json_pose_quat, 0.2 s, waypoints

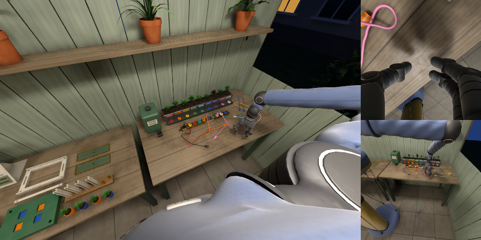R 464 -732 907, 0 -1 -100, -73 -68 1, 35, tips 0 -30 177, 15 28 178, -15 28 178. Base. Camera 125 -43 1734, 61 -26 -75, -40 -92 -1
{"arm": {"position": [0.464, -0.732, 0.907], "rotation": [0.005, 0.917, -0.399, 0.000], "gripper": 0.035, "thumb": [0.000, -0.030, 0.177], "index": [0.015, 0.028, 0.178], "middle": [-0.015, 0.028, 0.178]}, "base": [0.000, 0.000, 0.000]}

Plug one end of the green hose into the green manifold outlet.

{"arm": {"position": [0.464, -0.732, 0.919], "rotation": [0.006, 0.917, -0.399, -0.002], "gripper": 0.036, "thumb": [0.000, -0.029, 0.177], "index": [0.015, 0.027, 0.178], "middle": [-0.015, 0.027, 0.178]}, "base": [0.000, 0.000, -0.001]}
